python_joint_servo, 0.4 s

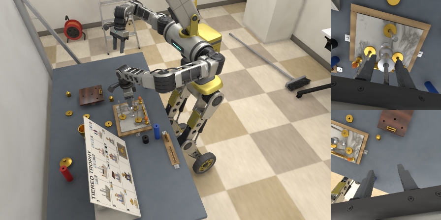R joints 93 83 -66 134 -81 95 35, 335 -288 292, 28 9 -95, 30 -95 0, 50. L joints 100 10 -110 91 -79 72 62, 423 -11 135, 0 0 -100, -27 -96 0, 42. Torso joints 388. Base. Camera 735 944 1106, -34 -60 -73, -85 52 -4
right.servo_j([1.630, 1.451, -1.161, 2.341, -1.408, 1.652, 0.607])
right.gripper.move(0.050)
left.servo_j([1.753, 0.167, -1.921, 1.580, -1.387, 1.251, 1.078])
left.gripper.move(0.042)
torso.move(0.388)
base.move(0.000, 0.000, 0.000)

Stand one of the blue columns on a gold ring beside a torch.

right.servo_j([1.631, 1.450, -1.160, 2.341, -1.408, 1.653, 0.608])
left.servo_j([1.823, 0.209, -1.871, 1.634, -1.335, 1.312, 1.066])
